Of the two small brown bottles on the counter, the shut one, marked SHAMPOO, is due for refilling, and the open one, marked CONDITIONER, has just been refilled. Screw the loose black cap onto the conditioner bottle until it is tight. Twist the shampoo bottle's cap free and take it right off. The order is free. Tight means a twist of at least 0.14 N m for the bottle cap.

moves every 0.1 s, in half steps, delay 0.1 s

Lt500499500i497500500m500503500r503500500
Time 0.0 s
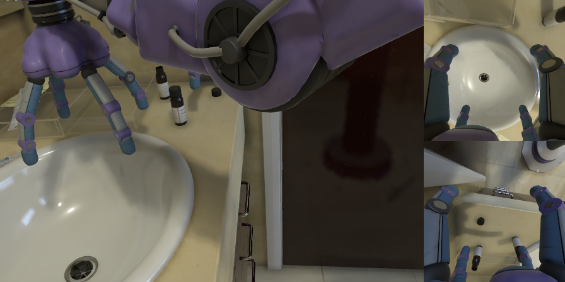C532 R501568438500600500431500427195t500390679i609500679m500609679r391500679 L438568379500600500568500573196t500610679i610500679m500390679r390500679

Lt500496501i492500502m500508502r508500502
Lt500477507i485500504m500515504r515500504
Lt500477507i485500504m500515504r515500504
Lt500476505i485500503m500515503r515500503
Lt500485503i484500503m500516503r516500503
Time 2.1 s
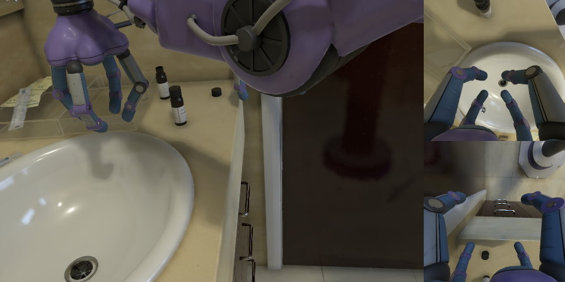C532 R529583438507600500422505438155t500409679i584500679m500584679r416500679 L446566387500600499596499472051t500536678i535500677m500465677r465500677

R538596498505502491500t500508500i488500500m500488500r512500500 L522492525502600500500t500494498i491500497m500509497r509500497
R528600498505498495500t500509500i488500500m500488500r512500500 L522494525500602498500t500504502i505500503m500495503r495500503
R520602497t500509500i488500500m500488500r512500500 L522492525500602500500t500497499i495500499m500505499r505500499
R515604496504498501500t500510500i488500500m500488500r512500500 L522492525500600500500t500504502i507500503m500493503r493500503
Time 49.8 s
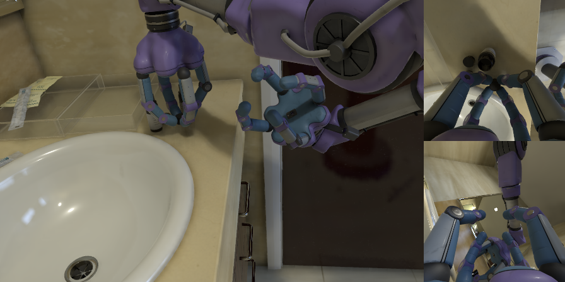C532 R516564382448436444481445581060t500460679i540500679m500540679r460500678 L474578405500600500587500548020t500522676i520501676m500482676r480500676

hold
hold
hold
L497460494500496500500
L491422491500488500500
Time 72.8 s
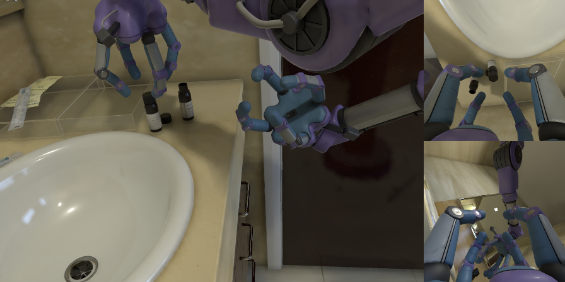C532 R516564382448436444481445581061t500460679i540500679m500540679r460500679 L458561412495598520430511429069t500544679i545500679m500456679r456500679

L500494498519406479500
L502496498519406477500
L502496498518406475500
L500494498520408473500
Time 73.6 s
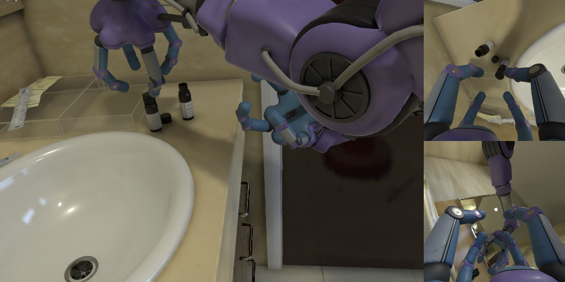C532 R516564382448436444481445581061t500460679i540500679m500540679r460500679 L458559411491591540563536432069t500544679i545500679m500456679r456500679

L501496496523412464500
L502496498524414460500
L500496498526414459500
L500496498526416458500
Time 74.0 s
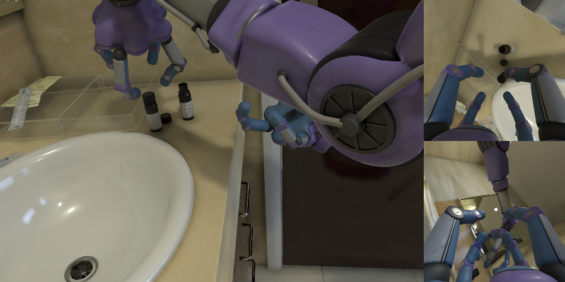C532 R516564382448436444481445581061t500460679i540500679m500540679r460500679 L458557411487587548598518493069t500544679i545500679m500456679r456500679

L502498498527418455500
L502498500527418453500
L502500500527418451500
L500500502528420449500
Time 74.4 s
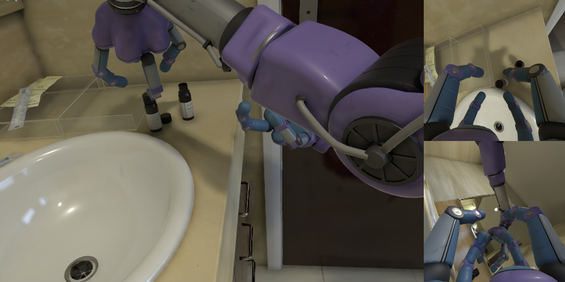C532 R516564382448436444481445581061t500460679i540500679m500540679r460500679 L458557411484581557583480552069t500544679i545500679m500456679r456500679

L500504500529426451500
L500502500519452469500
L500502500
hold
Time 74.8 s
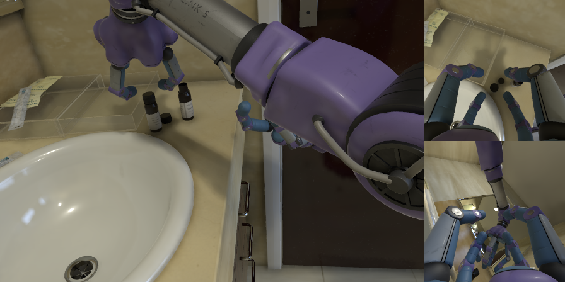C532 R516564382448436444481445581061t500460679i540500679m500540679r460500679 L458557411481577561552455572069t500544679i545500679m500456679r456500679

L500500500500500500500
hold
hold
L496520511t500495500i496500500m500504500r505500500
L493538521t500488500i489500500m500511500r512500500
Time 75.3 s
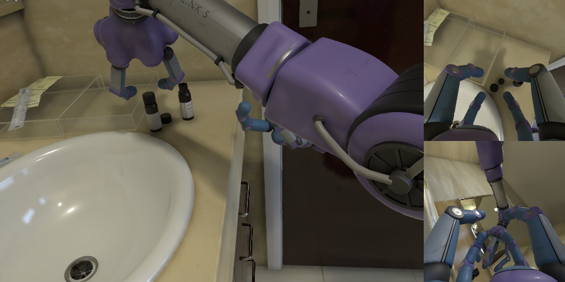C532 R516564382448436444481445581061t500460679i540500679m500540679r460500679 L458559412481577561552454572067t500543679i544500678m500456679r457500679

L495542517t500488500i489500500m500511500r512500500
L497532507t500489500i488500500m500512500r512500500
L500520500t500495500i495500500m500505500r506500500
L500510502t500496500i495500500m500505500r505500500
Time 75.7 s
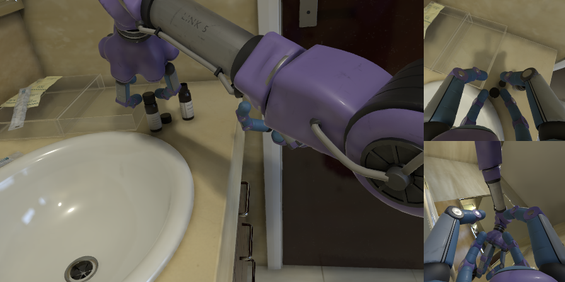C532 R516564382448436444481445581061t500460679i540500679m500540679r460500679 L457566415482577561552455572041t500529679i531500679m500469679r470500679

Lt500499499i498500499m500502499r503500499
Lt500495498i493500497m500507497r508500497
Lt500492496i488500494m499512494r513499493
Lt500490495i486500493m499515492r516499491
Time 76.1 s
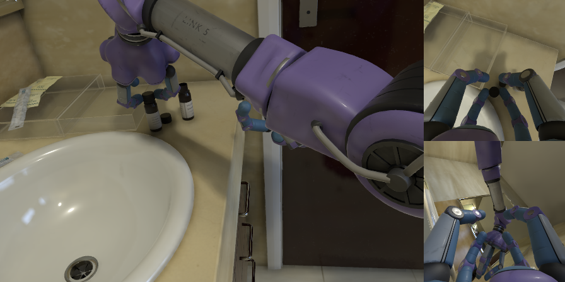C532 R516564382448436444481445581061t500460679i540500679m500540679r460500679 L457566415481577561552455572032t500524677i524500676m502473677r475502678

L500498500m498514493r513498493
Li496500498m497511495r510496495
Lt500499500
Lt500501500r508494496
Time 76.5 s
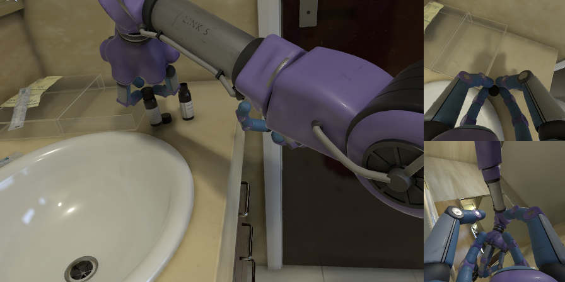C532 R516564382448436444481445581061t500460679i540500679m500540679r460500679 L457566415481577561552455572021t500517673i516500671m505477675r479506675

Lt500502501i501500501m495508497r507494497
Li502500501m495507497r506494497
L500496500i503500502r505494498
L500492498t500501501m495506497
